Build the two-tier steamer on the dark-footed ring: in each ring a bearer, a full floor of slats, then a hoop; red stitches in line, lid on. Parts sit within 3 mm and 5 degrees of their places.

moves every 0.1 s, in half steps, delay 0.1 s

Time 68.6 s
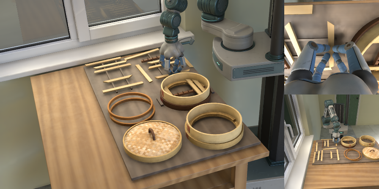C533 R519747680499600499449499414018t500480656i517500655m500517655r481500656e553627713

R502424437491562505500
R504436422489576505500
R504458414487584506500
R505478412487586506500
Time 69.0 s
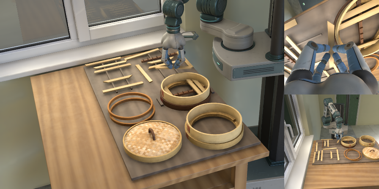C533 R519732668495600494419492442018t500480656i517500655m500517655r481500656e559624717

R505492412486588508500
R505500412486588508500
R504502416486584508500e495516443
R504508429488570507500e497520443
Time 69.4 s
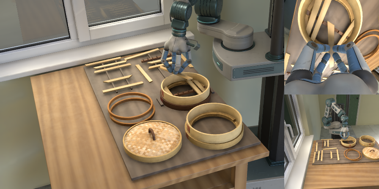C533 R520729649484598491401485503018t500480656i517500655m500517655r481500656e558625708

R504516445491556505500
R503518464492536502500
R499516482496518501500
hold
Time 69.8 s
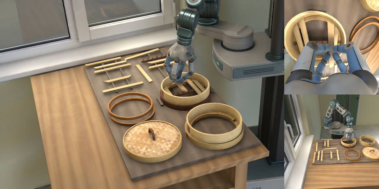C533 R520732637478597493412483544018t500480656i517500655m500517655r481500656e557628697

R500502500
hold
hold
hold
R500502500500502500500
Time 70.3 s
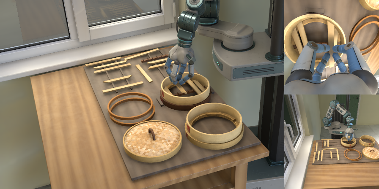C533 R520733636477597493413483546018t500480656i517500655m500517655r481500656e556629696

R500506500
R500516500500502500500
R500526500500502500500
R496536499
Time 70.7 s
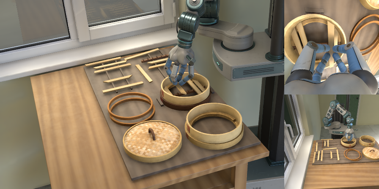C533 R520735636477597493414483547018t500480656i517500655m500517655r481500656e556629695

R491538498
R491536498
R495530497
R498520499
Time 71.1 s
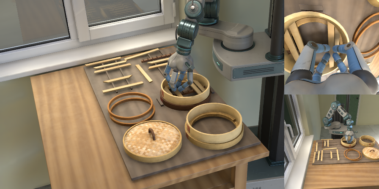C533 R519742636477597494414483548018t500480656i517500655m500517655r481500656e554632690

R500510500
R501504502
hold
R500500500
